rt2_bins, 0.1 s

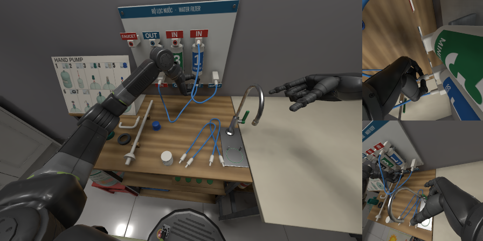R 525 -157 244, -28 81 -52, 95 15 -28, 72, tips 15 -12 123, 15 106 124, 6 44 74, -10 40 66, -21 39 60. L 677 116 152, 53 -80 -30, 11 -28 95, 2, tips 17 -34 106, 19 -57 108, 7 -45 63, -10 -43 56, -22 -42 51. Base. Head 18 39. Camera 176 26 481, 61 24 -75, 30 -95 -6

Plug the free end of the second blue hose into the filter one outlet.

0 128 128 128 128 128 128 65 128 128 128 128 128 128 128 128 128 128 128 128 128 128 128 130 129 128 128 128 128 255 128 128 128 128 128 128 128 128 128 128 128 128 128 128 128 128 128 128 128 128
